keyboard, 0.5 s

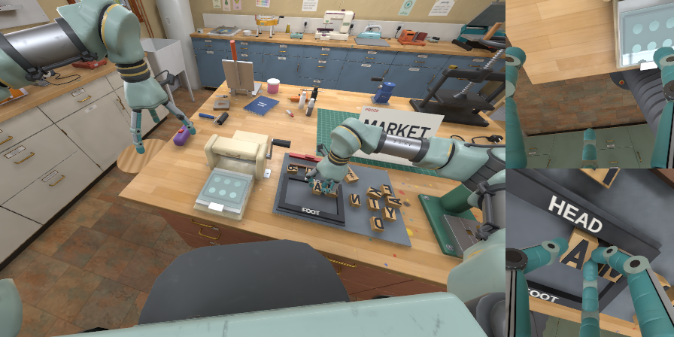R 259 515 362, 1 100 2, 96 0 -29, 22, tips 0 -36 147, 9 6 147, -8 6 147. L -261 299 405, 0 100 0, 100 0 9, 142, tips 0 82 147, 71 -41 147, -71 -41 147. Base. Camera 563, 0 75 66, 100 0 0

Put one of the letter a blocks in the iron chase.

R> a1 f1 z19 thumb 0 -39 1 index -2 4 0 middle -2 3 1
